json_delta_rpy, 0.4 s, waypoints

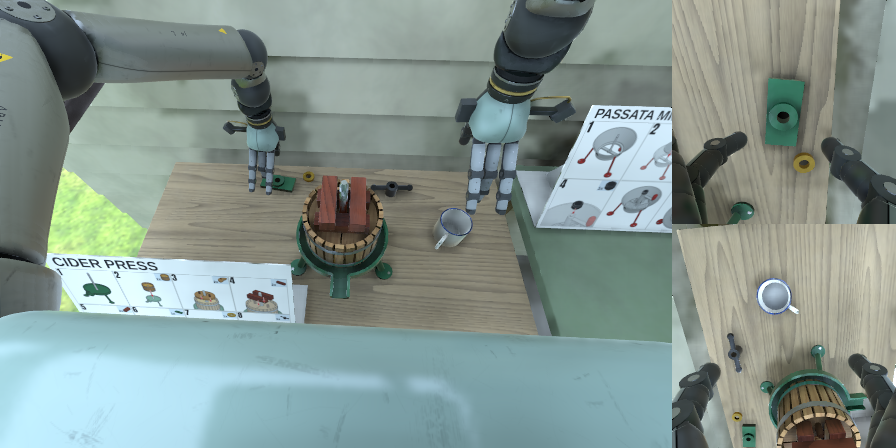R 466 -228 305, -3 -8 -100, -100 1 3, 118, tips 0 -69 145, 23 102 129, 0 67 147, -23 103 129. L 630 206 96, 0 2 -100, 99 -13 -1, 67, tips 0 44 145, 23 -100 131, 0 -41 146, -23 -101 130. Base. Camera 121 1 697, 47 2 -88, 5 -100 0

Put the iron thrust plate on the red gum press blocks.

{"right": {"position": {"x": 0.0, "y": 1.5, "z": 0.3}, "thumb": {"thumb_x": 0.0, "thumb_y": -0.1, "thumb_z": 0.0}, "index": {"index_x": 0.0, "index_y": 0.2, "index_z": -0.3}, "middle": {"middle_x": 0.0, "middle_y": 0.1, "middle_z": -0.1}, "ring": {"ring_x": 0.0, "ring_y": 0.3, "ring_z": 0.4}}, "left": {"position": {"x": -1.0, "y": -3.3, "z": -79.4}, "rotation": {"roll": -0.6, "pitch": 0.1, "yaw": -1.0}, "thumb": {"thumb_x": 0.0, "thumb_y": -0.4, "thumb_z": 0.0}, "index": {"index_x": 0.0, "index_y": -3.1, "index_z": -3.1}, "middle": {"middle_x": 0.0, "middle_y": -0.7, "middle_z": 0.1}, "ring": {"ring_x": 0.0, "ring_y": -1.9, "ring_z": -1.8}}, "base": {"forward": 0.0, "left": 0.3, "turn_left": 0.0}}
